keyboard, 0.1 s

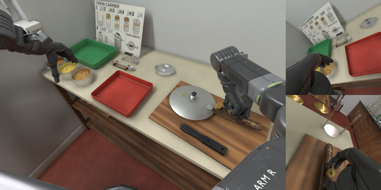R 328 493 334, 0 100 0, 56 0 -83, 35, tips 14 22 124, 24 72 125, 6 72 125, -10 40 66, -21 39 59. L -310 317 430, 0 100 0, -22 0 -97, 96, tips 15 12 123, 21 -106 124, 4 -106 125, -13 -107 122, -28 -104 102. Base. Camera 1368, -5 75 67, 100 7 0

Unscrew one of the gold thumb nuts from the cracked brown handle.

R> e8 x1
